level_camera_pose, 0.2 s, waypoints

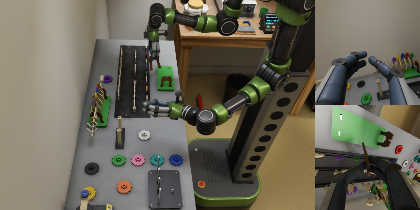R 26 944 1266, 9 92 -38, 37 -39 -84, 0, tips 0 -8 144, 12 7 147, -12 8 146. L -4 817 786, -99 -12 2, -2 34 94, 3, tips 0 11 146, 12 -10 147, -12 -10 147. Base. Camera 1945, 4 72 70, 100 -5 0
R507736566509592462537461416000t500500500i500500500m500500500 L499704446401488502498534594003t500500500i500500500m500500500 B500500500

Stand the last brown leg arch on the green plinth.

R516740581502589455513455411000t500527483i500475486m500477487 L499704446401489503499534594003i500500499m500500499
